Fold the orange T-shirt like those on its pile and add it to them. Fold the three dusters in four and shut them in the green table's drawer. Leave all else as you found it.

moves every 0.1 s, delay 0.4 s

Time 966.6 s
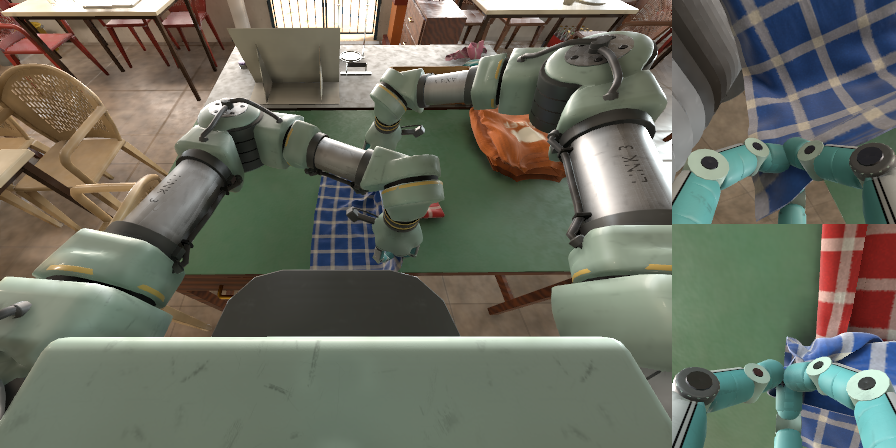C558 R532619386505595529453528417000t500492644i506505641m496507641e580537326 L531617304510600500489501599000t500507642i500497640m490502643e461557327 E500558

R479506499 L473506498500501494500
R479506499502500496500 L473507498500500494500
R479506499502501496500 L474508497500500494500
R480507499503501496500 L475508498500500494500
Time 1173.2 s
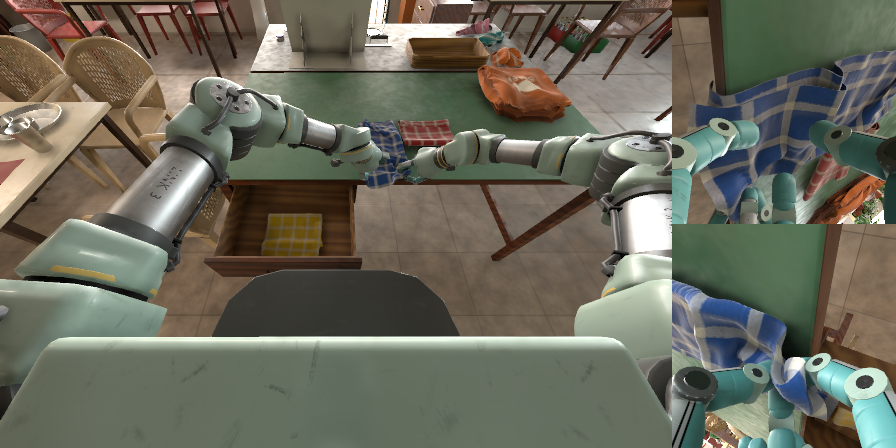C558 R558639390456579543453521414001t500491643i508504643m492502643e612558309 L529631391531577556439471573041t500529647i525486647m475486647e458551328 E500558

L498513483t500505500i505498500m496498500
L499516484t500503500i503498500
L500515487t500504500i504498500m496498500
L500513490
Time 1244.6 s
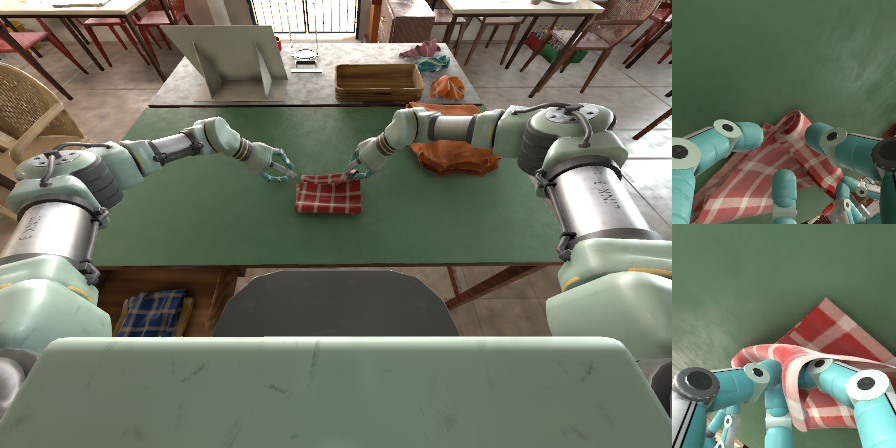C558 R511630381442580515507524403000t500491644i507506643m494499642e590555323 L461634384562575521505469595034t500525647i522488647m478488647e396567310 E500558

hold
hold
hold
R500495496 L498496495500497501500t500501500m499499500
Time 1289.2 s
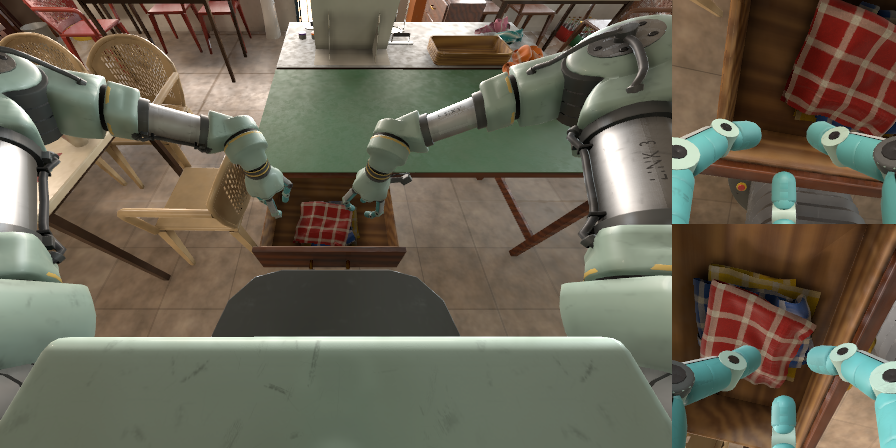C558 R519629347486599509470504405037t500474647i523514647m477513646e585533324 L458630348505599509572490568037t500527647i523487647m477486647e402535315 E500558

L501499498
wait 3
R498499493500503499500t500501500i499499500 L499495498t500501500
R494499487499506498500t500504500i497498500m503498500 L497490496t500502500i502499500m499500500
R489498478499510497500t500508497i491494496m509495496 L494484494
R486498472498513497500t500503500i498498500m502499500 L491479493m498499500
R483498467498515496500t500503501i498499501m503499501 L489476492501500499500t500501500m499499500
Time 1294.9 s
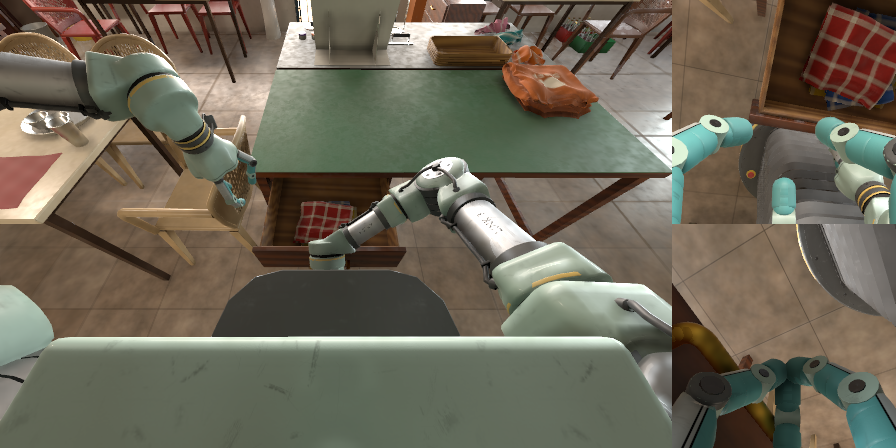C558 R496675309500600508416504446000t500494646i508505648m496506647e555582324 L444600338508599514572484568050t500533647i528483646m471483647e383518294 E500558

R501500528506501500500i462479463e498494502 L501499499
R501500528506500500500m530476467
R500499529506500500500t500527480i461479463
R500499529506500500500
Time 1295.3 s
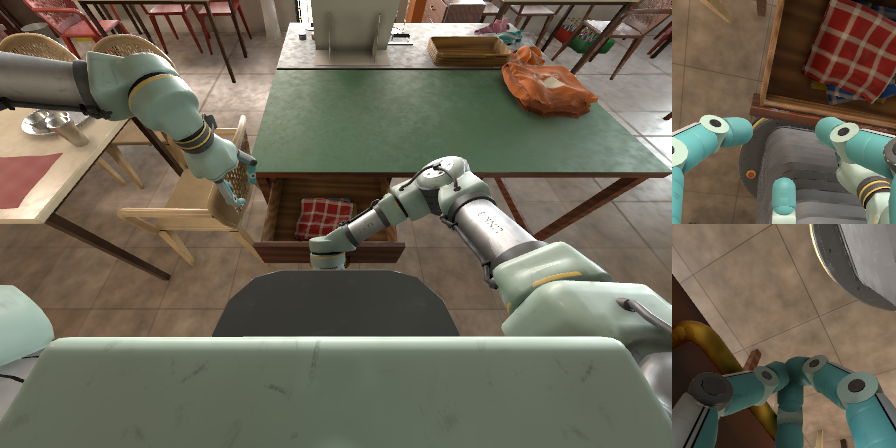C558 R496675314500599512416506446000t500497645i507504647m498507645e555582324 L444600338508599514572484568050t500533647i528483646m471483647e383518295 E500558

R500499529505500500500
R500499529505500500500
R500499529505500500500
R500499530505500500500
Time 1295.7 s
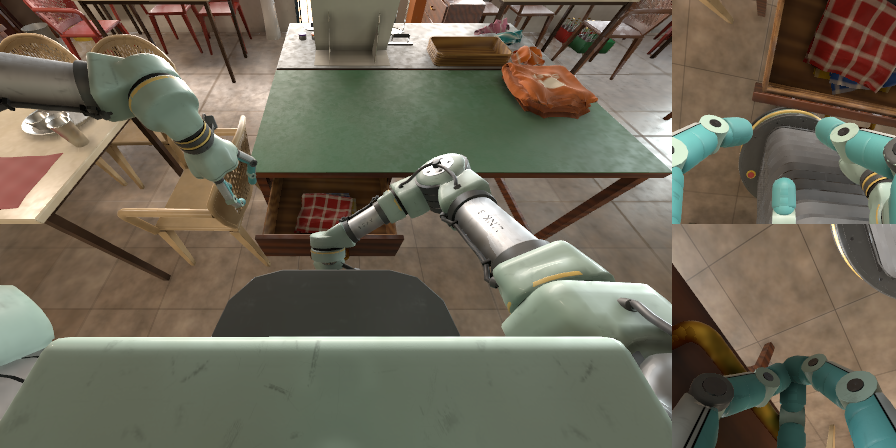C558 R496676321500598519416510447000t500498644i508503647m499508645e554580325 L444600338508599514572484568050t500533647i528483646m471483647e383518295 E500558

R500499530505500500500
R500498530
R500498530504500500500e497495502
R500498530504500500500i461479462
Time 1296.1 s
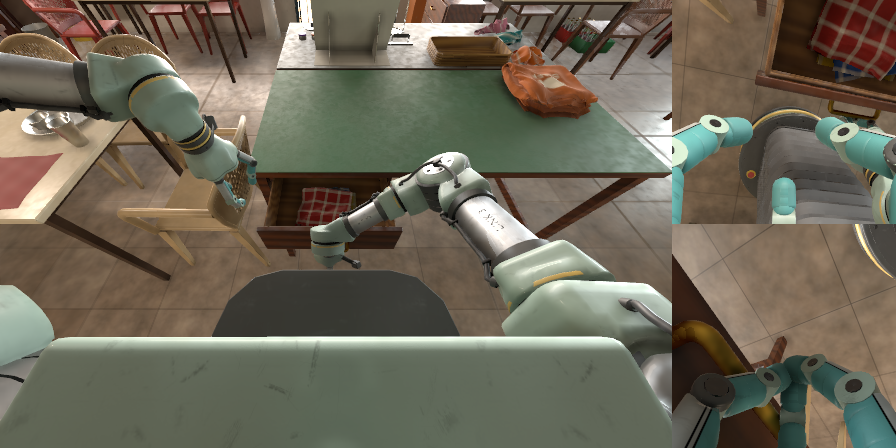C558 R496676329500597524416512448000t500498645i508503647m499508645e554580325 L444600338508599514572484568050t500533647i528483646m471483647e383518295 E500558

R500498531504499500500
R500498531504499500500
R500498531504499500500
R500498531504500500500
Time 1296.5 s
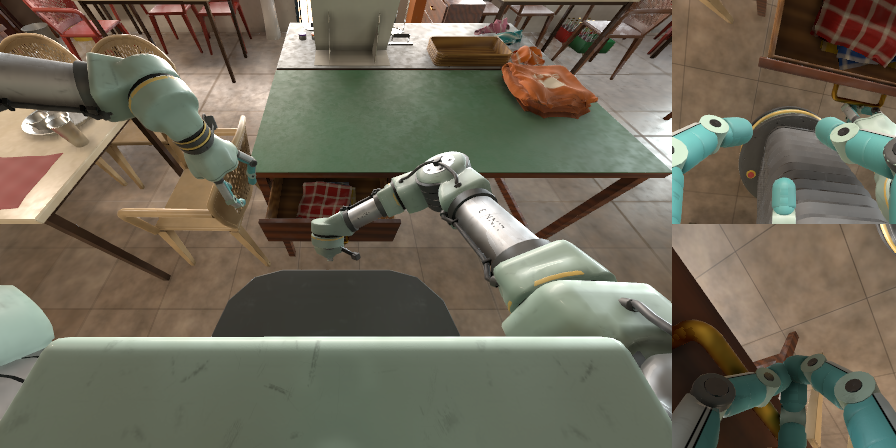C558 R496676338500596528415515449000t500498645i508503647m500508645e554579325 L444600338508599514572484568050t500533647i528483646m471483647e383518295 E500558

R500498530504500500500
R500498529504500501500
R500497529504499500500
R501497529
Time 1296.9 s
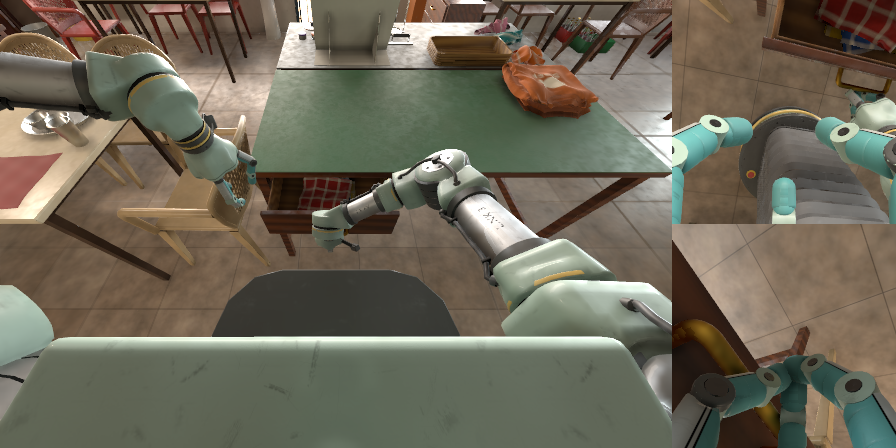C558 R496676345500595531416517449000t500498645i508503647m500508645e553579325 L444600338508599514572484568050t500533647i528483646m471483647e383518295 E500558

R501497528503499500500
R500497528
R500497527
R500497527502500500500
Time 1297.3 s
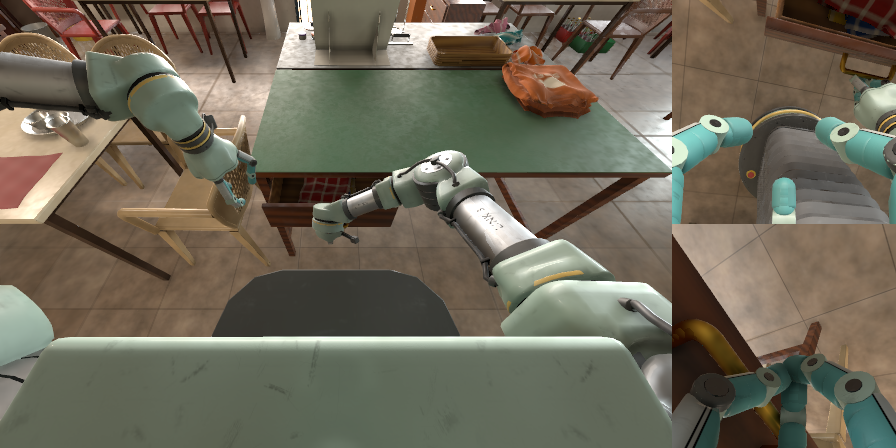C558 R496676353500594535415518450000t500498645i508503647m500508645e553579325 L444600338508599514572484568050t500533647i528483646m471483647e383518295 E500558

R500497527
R500497527502500500500e490499499
R500497526
R501497526502499500500
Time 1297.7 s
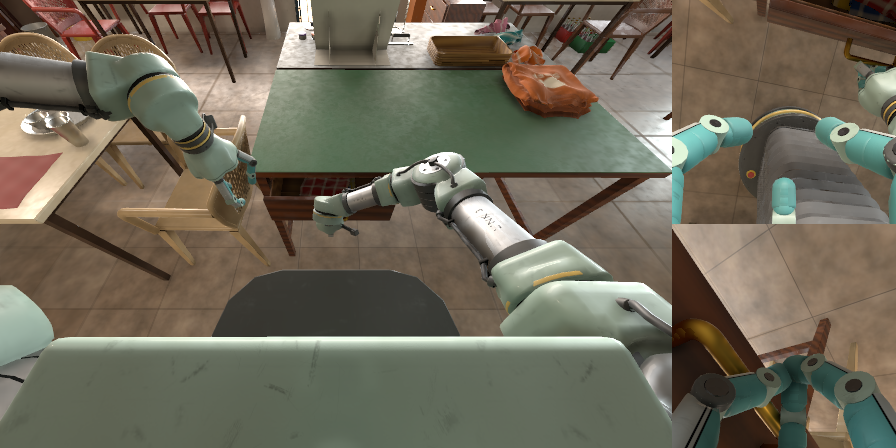C558 R496676360500593537416519450000t500498645i508503647m500509645e552580324 L444600338508599514572484568050t500533647i528483646m471483647e383518294 E500558

R501497526503499500500
R501497525
R501497522
R501497518
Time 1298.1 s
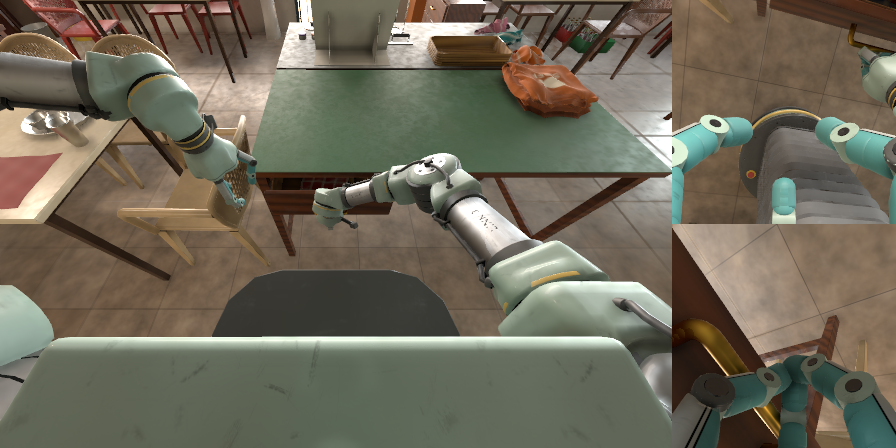C558 R496676367500593538415520451000t500498645i508503647m500509645e549580324 L444600338508599514572484568050t500533647i528483646m471483647e383518295 E500558

R501497513
hold
hold
hold
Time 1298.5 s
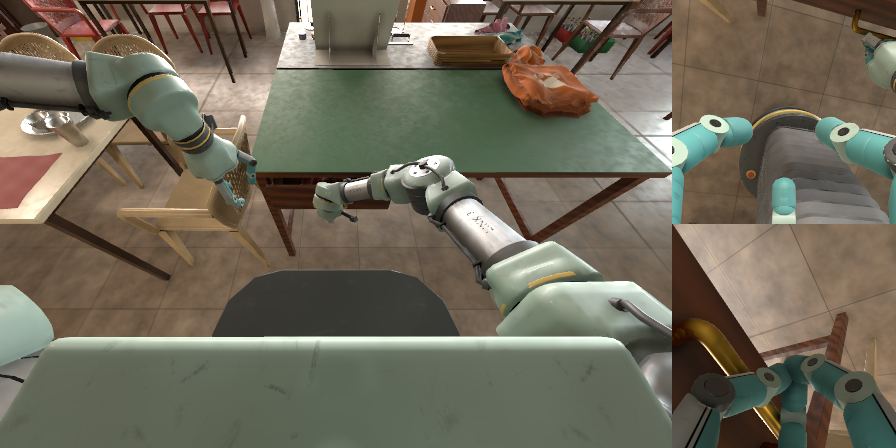C558 R496676374500592540416521451000t500498645i508503647m500509645e547581324 L444600338508599514572484568050t500533647i528483646m471483647e383518294 E500558

R500497507
R500497510
R500497513
R501497515
R501497516
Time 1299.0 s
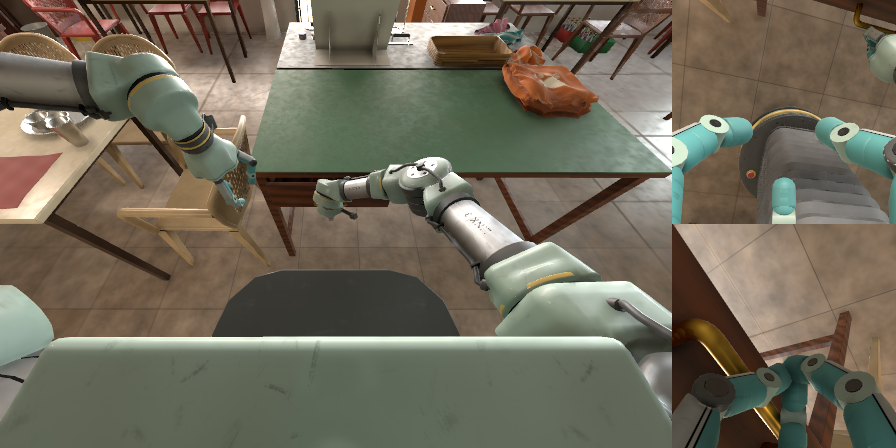C558 R496676376500592540416521451000t500498644i508503647m500509645e546582323 L444600338508599514572484568050t500533647i528483646m471483647e383518294 E500558

R501497516
R501497515
R501497514
R500497513
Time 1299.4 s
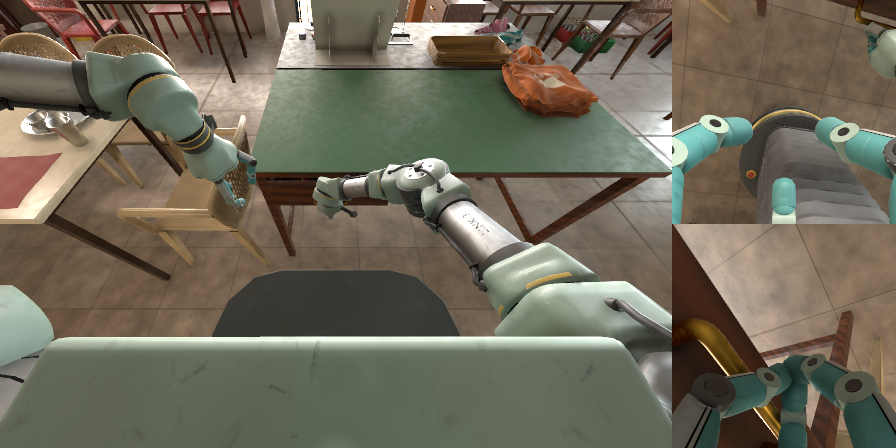C558 R496676379500592540415521451000t500498644i508503647m500509645e544583323 L444600338508599514572484568050t500533647i528483646m471483647e383518294 E500558

R500497512
R500497510
R501497509
hold
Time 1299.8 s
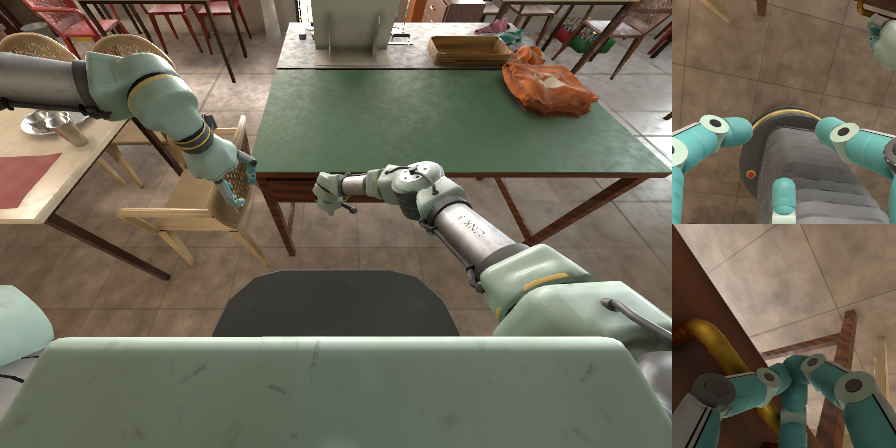C558 R496676382500592540416521451000t500498644i508503647m500509645e543584322 L444600338508599514572484568050t500533647i528483646m471483647e383518295 E500558

R501497506
hold
hold
hold
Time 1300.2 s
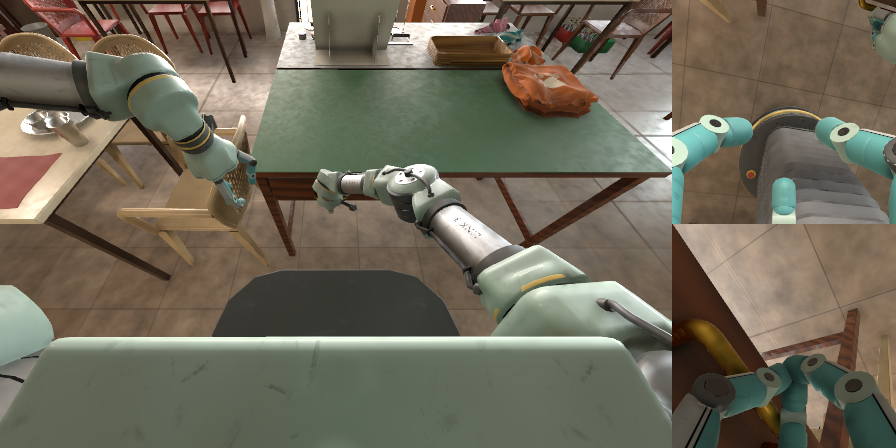C558 R496676385500592540415521451000t500498644i508503647m500509645e540584321 L444600338508599514572484568050t500533647i528483646m471483647e383518294 E500558

R500497505
R500497506
R500497507
hold
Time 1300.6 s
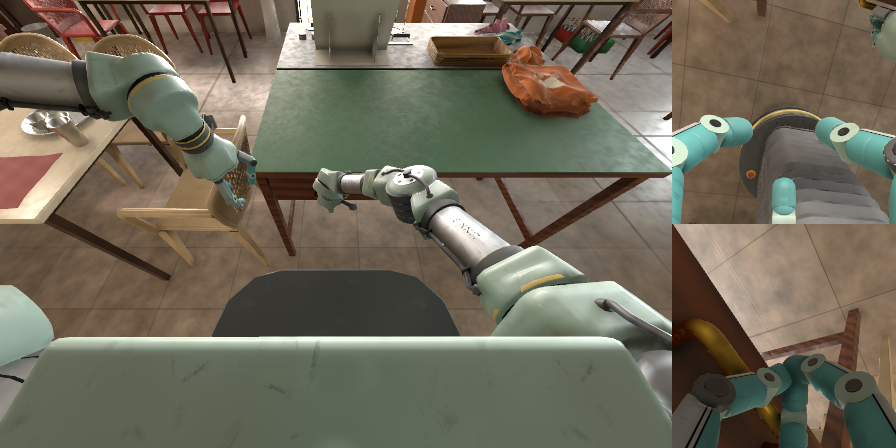C558 R496676386500592540415521451000t500499644i508503648m500509645e540585321 L444600338508599514572484568050t500533647i528483646m471483647e383518295 E500558

R500496508
hold
hold
hold
R500496505
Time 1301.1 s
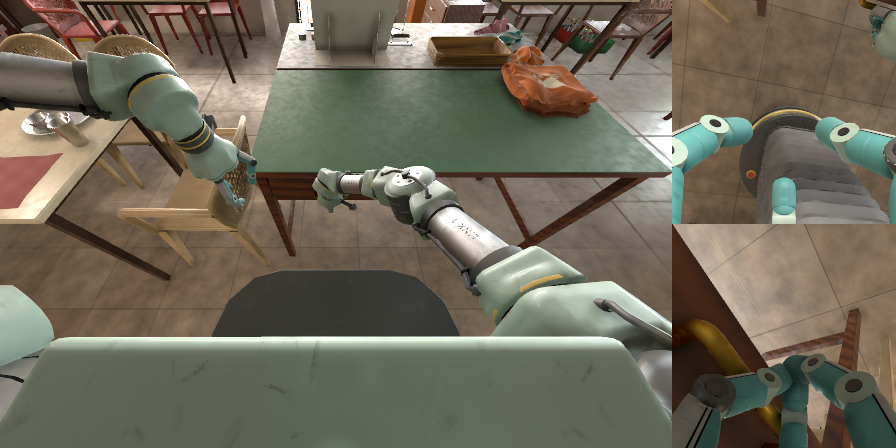C558 R496676386500592540415521451000t500499644i508503648m500509645e539585321 L444600338508599514572484568050t500533647i528483646m471483647e383518295 E500558

R500496501
R500496496
R500495489499499500500
R501494483
R502494476i461480462m529476468
R503491474498498500500t500519486i468484473m522480477
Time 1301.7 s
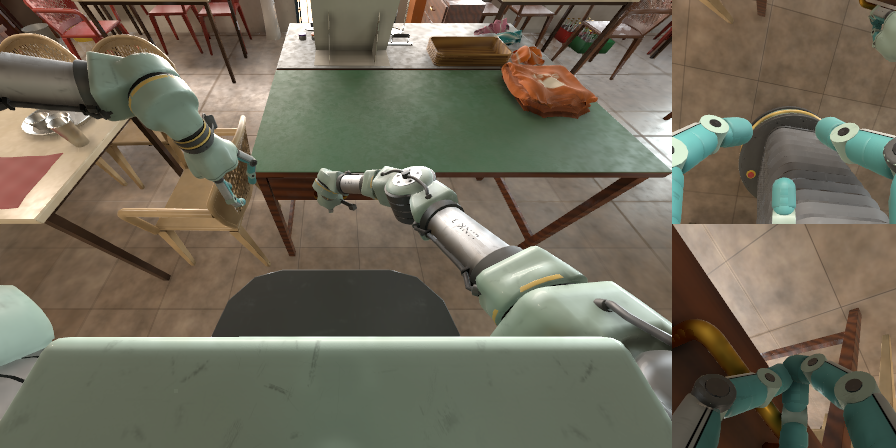C558 R496676386500591540415521451000t500499644i508503648m501509644e540585321 L444600338508599514572484568050t500533647i528483646m471483647e383518295 E500558

R503489473497497499500t500504496i485493490m507489493
R506484472496496499500t500492501i500502498m492497501
R507479471496496498500t500493502i501503499m492498502
R510474470495495498500t500492501i503505499m491501501
